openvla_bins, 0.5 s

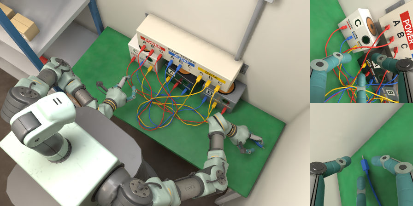R 451 182 1343, 81 41 42, -52 18 83, 44, tips 0 -30 147, 26 15 146, -26 15 146. L -119 -88 1330, 40 -60 69, 15 -70 -70, 45, tips 0 30 147, 26 -15 146, -26 -16 146. Base. Camera 1372, -3 -38 -93

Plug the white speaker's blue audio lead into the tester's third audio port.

128 128 128 128 128 128 80 128 128 128 128 128 128 128 128 128 91 129 148 122 125 125 80 128 128 128 128 128 128 128 128 128 128 128 128
